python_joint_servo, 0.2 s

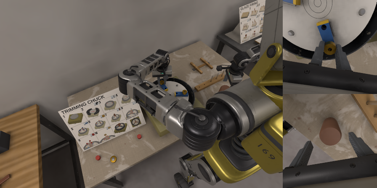R joints 85 66 -124 127 -117 62 8, 291 -261 132, 0 0 -100, 87 -49 0, 84. L joints 84 22 -105 81 -93 72 -149, 486 88 177, 0 0 -100, 48 88 0, 25. Torso joints 474. Base. Camera -45 385 895, 57 -16 -80, -42 -90 -12
right.servo_j([1.492, 1.153, -2.167, 2.221, -2.042, 1.076, 0.142])
right.gripper.move(0.084)
left.servo_j([1.467, 0.380, -1.829, 1.405, -1.618, 1.265, -2.593])
left.gripper.move(0.025)
torso.move(0.474)
base.move(0.000, 0.000, 0.000)

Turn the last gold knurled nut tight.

right.servo_j([1.492, 1.154, -2.167, 2.223, -2.043, 1.076, 0.143])
left.servo_j([1.474, 0.385, -1.826, 1.415, -1.617, 1.270, -2.597])
left.gripper.move(0.037)
